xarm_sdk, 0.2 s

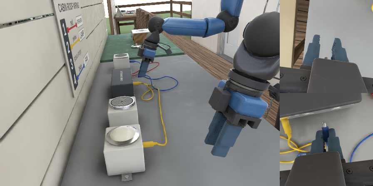R 529 -188 58, 34 1 -94, 1 -100 0, 11. L 429 422 98, 34 0 -94, 1 -100 0, 26. Base. Camera 590 772 383, -4 -91 -40, -99 8 -8
right.set_servo_cartesian([529.4, -188.2, 58.1, -179.8, -20.1, 0.4])
right.set_gripper_position(101)
left.set_servo_cartesian([428.5, 421.7, 98.2, 180.0, -19.8, 0.6])
left.set_gripper_position(236)
base.move(0.0, 0.0, 0.0)

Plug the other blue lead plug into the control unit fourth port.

right.set_servo_cartesian([538.8, -208.8, 54.8, -180.1, -20.2, 0.4])
right.set_gripper_position(1)
left.set_servo_cartesian([428.5, 421.6, 98.2, 180.0, -19.8, 0.6])
base.move(0.1, 0.0, 0.0)
